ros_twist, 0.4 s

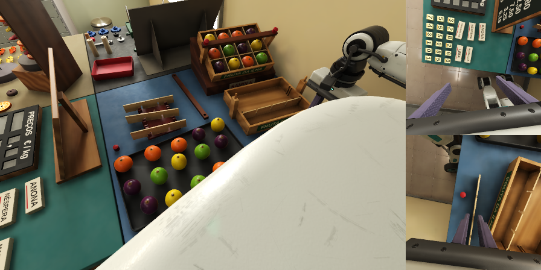R 192 -576 55, 0 1 -100, 97 -23 0, 23. L 364 249 279, 0 0 -100, 0 -100 0, 128. Base. Head -42 52. Camera 126 -50 511, 46 -41 -79, -67 -74 0

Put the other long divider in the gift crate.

right_twist: {linear: {x: -0.001, y: -0.002, z: -0.051}, angular: {x: -0.03, y: 0.00, z: 0.00}}
right_gripper: {position: 0.023}
left_twist: {linear: {x: 0.000, y: 0.000, z: 0.000}, angular: {x: 0.00, y: 0.00, z: 0.00}}
left_gripper: {position: 0.128}
cmd_vel: {linear: {x: 0.000, y: 0.000}, angular: {z: 0.000}}
head: {pan: 0.00, tilt: 0.00}
